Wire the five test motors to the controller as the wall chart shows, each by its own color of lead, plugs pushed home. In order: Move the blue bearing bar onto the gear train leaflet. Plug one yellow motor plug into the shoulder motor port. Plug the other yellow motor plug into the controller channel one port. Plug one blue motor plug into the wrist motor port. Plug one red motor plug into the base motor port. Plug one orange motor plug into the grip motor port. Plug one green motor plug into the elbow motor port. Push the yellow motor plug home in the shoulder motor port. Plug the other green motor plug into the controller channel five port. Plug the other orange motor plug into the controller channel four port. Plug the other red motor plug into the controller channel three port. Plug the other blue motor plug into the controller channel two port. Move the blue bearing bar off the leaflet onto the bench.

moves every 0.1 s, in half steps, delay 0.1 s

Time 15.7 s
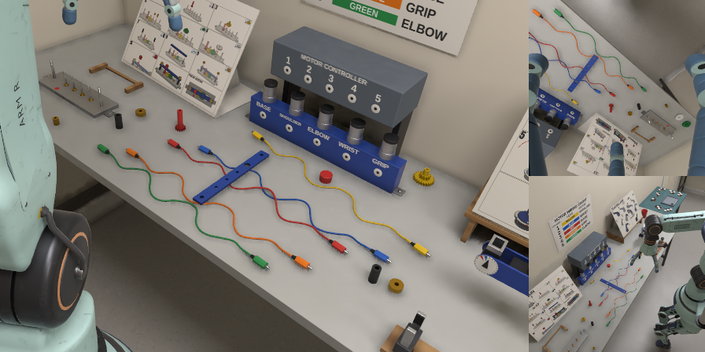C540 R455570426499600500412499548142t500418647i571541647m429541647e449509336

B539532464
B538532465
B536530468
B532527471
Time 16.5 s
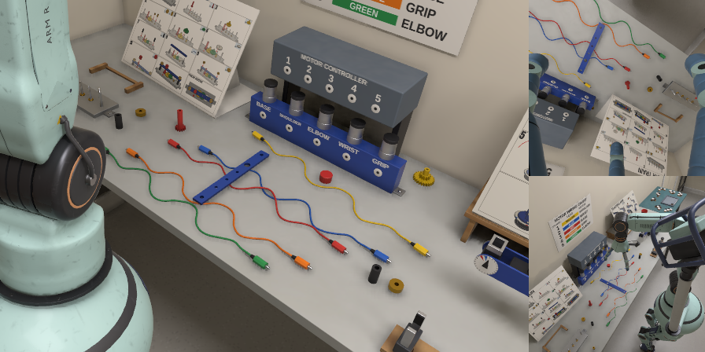C540 R465570460499600500422499562142t500418647i571541647m429541647e443509373

hold
hold
hold
hold
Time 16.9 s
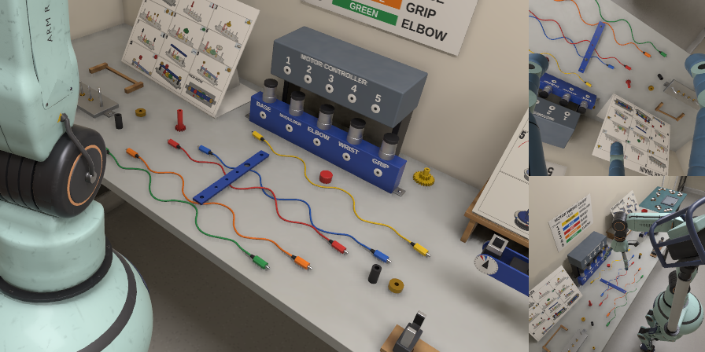C540 R466570460499600500422499563142t500418647i571541647m429541647e443509375

hold
hold
hold
R500502500
R500512500e500510500
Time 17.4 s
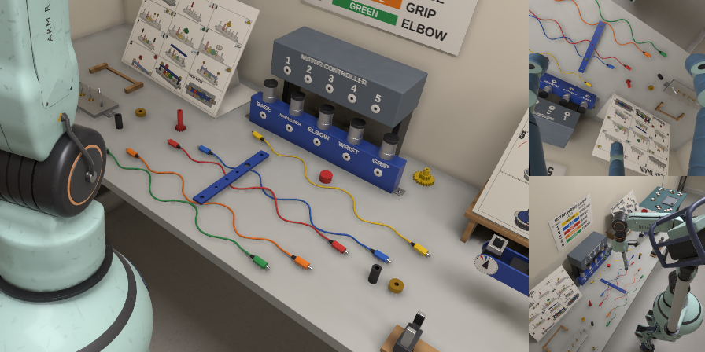C540 R465570460499600500422499563142t500418647i571541647m429541647e443509375

R500524500e500526500
R498534498e502542500
R498542496500500500500e502546500
R500552500e502544500
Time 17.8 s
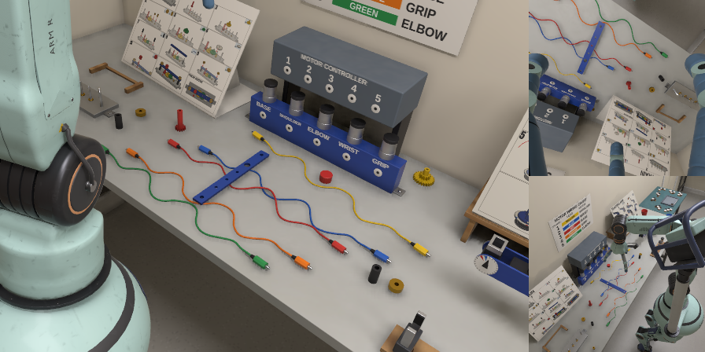C540 R465575460499600500422499563142t500418647i571541647m429541647e443514375

R502546502e500542500
R502544502e502542500
R500540500e502540500
R500536500e502538500
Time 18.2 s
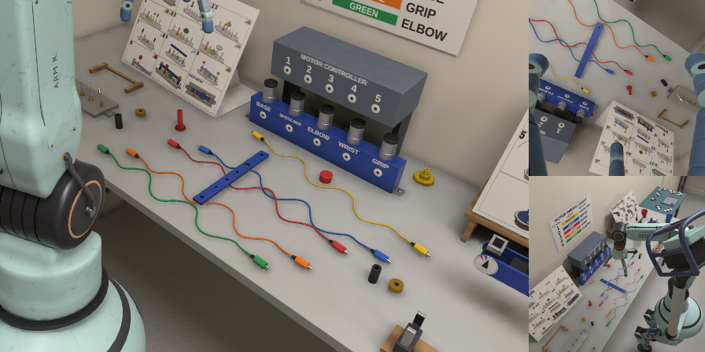C540 R465587460499600500422499563142t500418647i571541647m429541647e443525375

R500536500e502538500
R500540500e502538500
R500540500e502538500
R500538502e502538500
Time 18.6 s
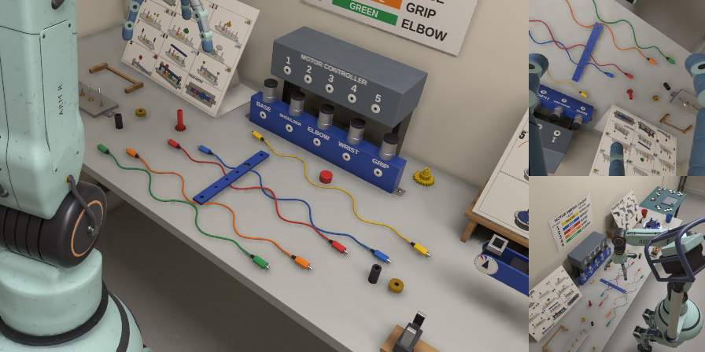C540 R465594460499600500422499563142t500418647i571541647m429541647e444532375

R502540502e502538500
R502540500e504540500
R500540500e504542498
R500540500e504542498
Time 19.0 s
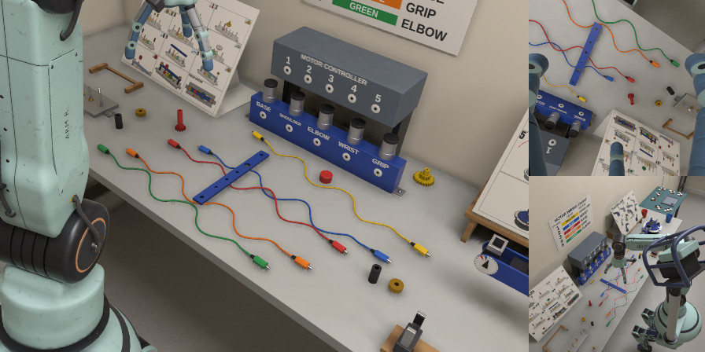C540 R466603460499600500422499563142t500418647i571541647m429541647e444540375

R500532500e506542497
R498518500e504534498
hold
hold
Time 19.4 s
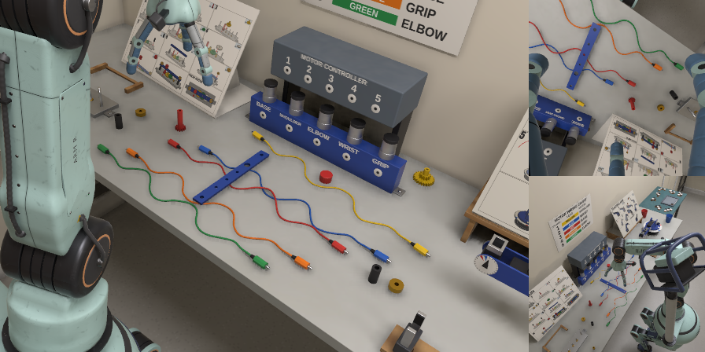C540 R465610460499600500422499563142t500418647i571541647m429541647e445549375

hold
hold
hold
hold
hold
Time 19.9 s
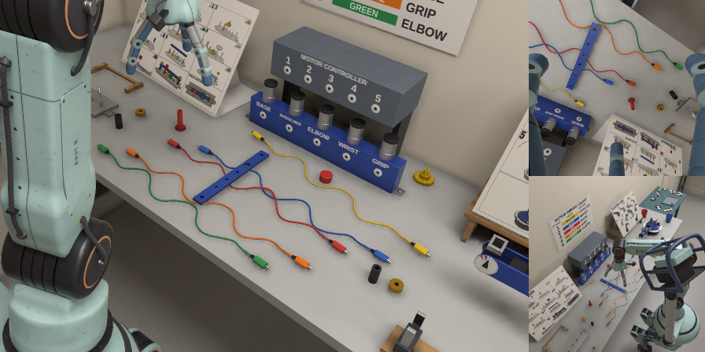C540 R465610460499600500422499563142t500418647i571541647m429541647e445549375

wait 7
R508520501t500507500i494497500m506497500
R516542502t500512500i490494500m510494500
R525566505t500511500i490494500m510494500
R533584508500498498500t500509499i491495499m509495499
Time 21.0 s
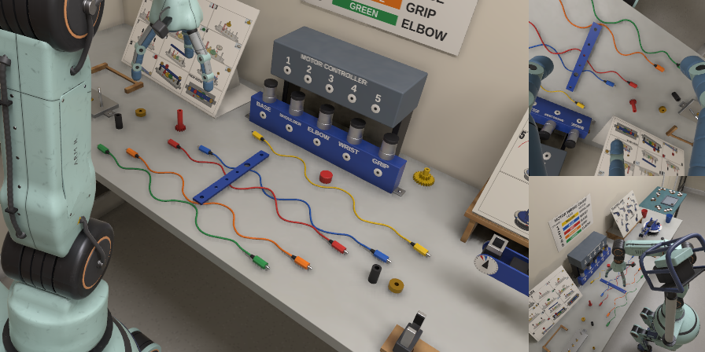C540 R467614460499600500422499563133t500425647i565537647m435537647e445549376

R537594508t500506500i491495500m509495500
R539600507t500505500i490495500m510495500
R541602507t500505500i490494500m510494500
R541600509t500507500i490494500m510494500
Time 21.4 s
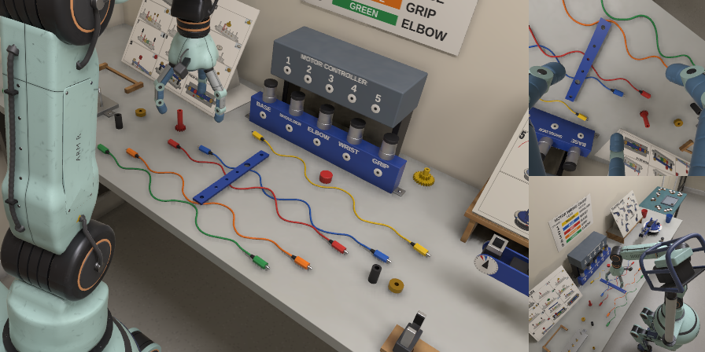C540 R475635462499600500422500562109t500435647i553531647m447531647e447550382

R541598509t500508500i490494500m510494500
R541598509502498498500t500508500i490494498m510494498
R539588509t500508500i490494494m510494494
R535574508t500509500i490494490m510494490
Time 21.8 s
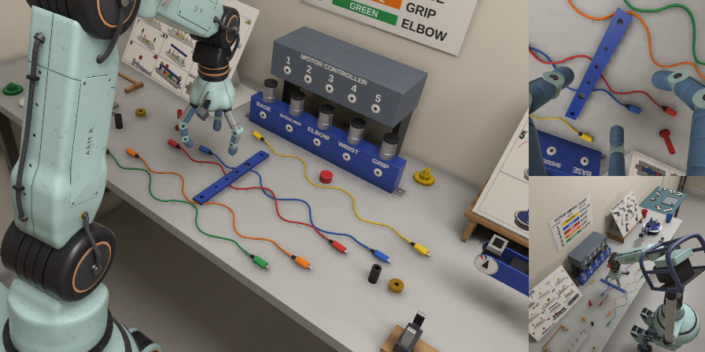C540 R484657464499600500421500562083t500445647i540523646m460523646e452553394

R529558507t500508500i495497494m505497494
R521542504t500512493i496498494m504498494
R510522501t500512490i498499496m502499496
Rt500510491i500500499m500500499
